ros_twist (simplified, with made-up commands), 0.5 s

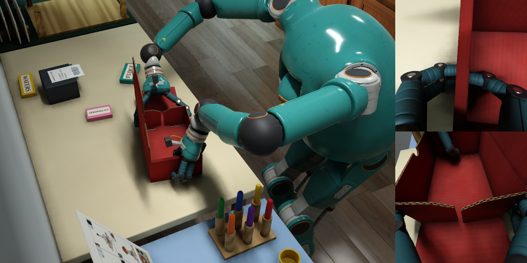R 524 -98 44, 1 85 -53, 100 -2 -2, 126, tips 0 -91 134, 12 83 140, -12 81 142. L 523 128 13, 43 10 -90, 2 -100 -10, 5, tips 0 16 129, 12 -6 129, -12 -5 129. Base. Camera 672 1051 1039, -17 -72 -67, -98 22 1

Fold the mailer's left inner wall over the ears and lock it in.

right_twist: {linear: {x: 0.000, y: 0.000, z: 0.000}, angular: {x: 0.00, y: 0.00, z: 0.00}}
right_gripper: {position: 0.126}
right_thumb: {thumb_x: 0.000, thumb_y: -0.013, thumb_z: -0.009}
right_index: {index_x: 0.000, index_y: 0.011, index_z: -0.007}
right_middle: {middle_x: 0.000, middle_y: 0.010, middle_z: -0.006}
left_twist: {linear: {x: -0.001, y: 0.001, z: -0.027}, angular: {x: 0.01, y: 0.00, z: -0.02}}
left_gripper: {position: 0.000}
left_thumb: {thumb_x: 0.000, thumb_y: -0.003, thumb_z: -0.006}
left_index: {index_x: 0.000, index_y: -0.006, index_z: 0.006}
left_middle: {middle_x: 0.000, middle_y: -0.006, middle_z: 0.006}
cmd_vel: {linear: {x: 0.000, y: 0.000}, angular: {z: 0.000}}
